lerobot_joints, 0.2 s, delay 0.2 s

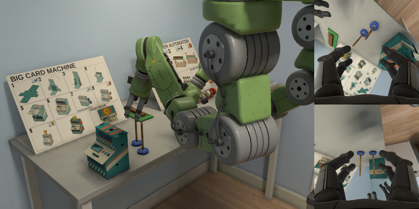R joints 12 2 36 74 85 -127 -114, 564 -136 903, 22 60 -77, -94 35 0, 59, tips 18 -38 147, 18 38 146, -18 38 147, -18 -38 147. L joints -18 -11 71 64 40 -121 2, 575 43 994, 43 -10 -90, -47 82 -32, 75, tips 19 45 147, 18 -46 147, -18 -45 147, -18 46 147. Torso joints 707. Base. Camera -249 721 1426, 68 -64 -37, -69 -72 -3
{"right_j1.pos": 11.8, "right_j2.pos": 1.9, "right_j3.pos": 36.5, "right_j4.pos": 73.8, "right_j5.pos": 85.3, "right_j6.pos": -126.7, "right_j7.pos": -114.3, "right_grip.pos": 47, "right_thumb_x.pos": 18.4, "right_thumb_y.pos": -37.7, "right_thumb_z.pos": 146.6, "right_index_x.pos": 18.4, "right_index_y.pos": 37.7, "right_index_z.pos": 146.5, "right_middle_x.pos": -18.4, "right_middle_y.pos": 37.8, "right_middle_z.pos": 146.6, "right_ring_x.pos": -18.4, "right_ring_y.pos": -37.9, "right_ring_z.pos": 146.7, "left_j1.pos": -18.4, "left_j2.pos": -10.9, "left_j3.pos": 71.3, "left_j4.pos": 64.1, "left_j5.pos": 39.5, "left_j6.pos": -121.3, "left_j7.pos": 2.0, "left_grip.pos": 60, "left_thumb_x.pos": 18.5, "left_thumb_y.pos": 45.5, "left_thumb_z.pos": 146.6, "left_index_x.pos": 18.4, "left_index_y.pos": -45.7, "left_index_z.pos": 146.6, "left_middle_x.pos": -18.4, "left_middle_y.pos": -45.5, "left_middle_z.pos": 146.6, "left_ring_x.pos": -18.4, "left_ring_y.pos": 45.7, "left_ring_z.pos": 146.8, "t1.pos": 707.2, "forward.pos": 0.0, "left.pos": 0.0, "turn_left.pos": 0.0}

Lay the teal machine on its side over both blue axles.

{"right_j1.pos": 11.8, "right_j2.pos": 1.9, "right_j3.pos": 36.4, "right_j4.pos": 73.8, "right_j5.pos": 85.3, "right_j6.pos": -126.7, "right_j7.pos": -114.3, "right_grip.pos": 47, "right_thumb_x.pos": 18.4, "right_thumb_y.pos": -38.0, "right_thumb_z.pos": 146.7, "right_index_x.pos": 18.4, "right_index_y.pos": 38.0, "right_index_z.pos": 146.5, "right_middle_x.pos": -18.4, "right_middle_y.pos": 38.4, "right_middle_z.pos": 146.6, "right_ring_x.pos": -18.4, "right_ring_y.pos": -38.5, "right_ring_z.pos": 146.6, "left_j1.pos": -17.2, "left_j2.pos": -22.7, "left_j3.pos": 77.7, "left_j4.pos": 70.3, "left_j5.pos": 34.4, "left_j6.pos": -116.1, "left_j7.pos": 34.7, "left_grip.pos": 60, "left_thumb_x.pos": 18.5, "left_thumb_y.pos": 46.4, "left_thumb_z.pos": 146.5, "left_index_x.pos": 18.4, "left_index_y.pos": -46.3, "left_index_z.pos": 146.6, "left_middle_x.pos": -18.4, "left_middle_y.pos": -46.4, "left_middle_z.pos": 146.4, "left_ring_x.pos": -18.4, "left_ring_y.pos": 46.3, "left_ring_z.pos": 146.8, "t1.pos": 707.2, "forward.pos": 0.1, "left.pos": -0.1, "turn_left.pos": 0.0}
